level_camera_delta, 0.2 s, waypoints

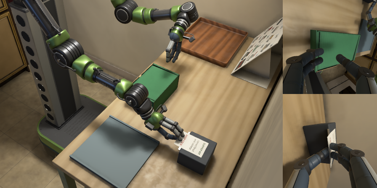R 171 891 661, 83 24 -51, 21 -97 -12, 0, tips 0 -7 144, 12 7 146, -12 7 147. L 156 805 1047, -23 86 -45, -49 -50 -72, 28, tips 0 23 145, 12 -22 147, -12 -23 147. Base. Camera 1830, 2 70 71, 100 -3 0

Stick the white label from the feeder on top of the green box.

R489487506500500500501t500509496i500494497m500491496 L500500500500500500501t500500500i500500500m500500500 B500500500
